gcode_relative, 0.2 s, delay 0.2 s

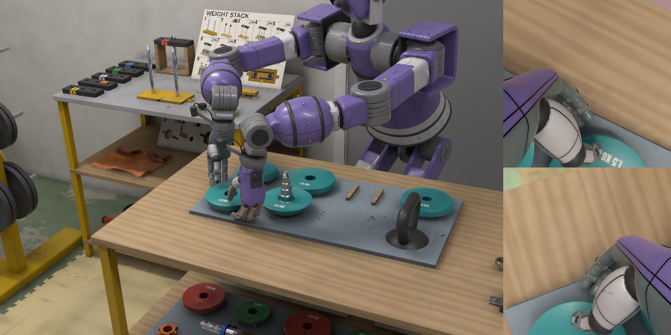R 621 -77 45, 46 53 -71, -33 -65 -69, 29, tips 15 25 124, 21 70 125, 4 70 125, -12 70 121. L 675 56 44, -4 -70 -71, -21 -69 69, 29, tips 15 -26 124, 21 -70 125, 4 -70 125, -12 -70 121. Base. Camera 1576 1154 831, -60 -68 -43, -74 68 -4

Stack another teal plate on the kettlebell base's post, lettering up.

T1 G91 G1 X2.8 Y6.8 Z1.2 A0.0 B0.0 C0.0 S30.3
T1 M100 (thumb) -0.7 -8.6 2.5
T1 M100 (index) 0.0 4.1 1.7
T1 M100 (middle) 0.1 3.1 1.4
T2 G91 G1 X-2.6 Y-6.7 Z1.3 A-0.3 B-0.2 C0.0 S21.5
T2 M100 (thumb) -0.1 8.9 2.0
T2 M100 (index) 0.0 -3.2 1.8
T2 M100 (middle) 0.1 -2.6 0.4
